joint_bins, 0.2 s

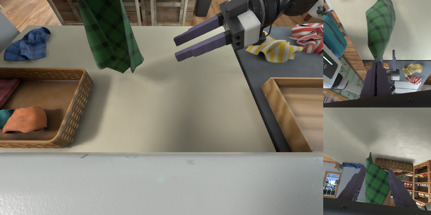R joints 96 56 -94 104 -35 49 -62, 457 -50 920, 0 88 -47, -100 0 0, 56. L joints 127 30 -100 55 152 -106 132, 462 126 1117, -22 -58 -78, 97 -7 -22, 2. Torso joints 193. Base. Head 0 60. Camera 137 0 1145, 50 0 -87, 0 -100 0

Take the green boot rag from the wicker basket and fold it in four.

128 128 128 128 128 128 128 112 128 128 128 128 128 128 128 0 128 128 128 128 128 128
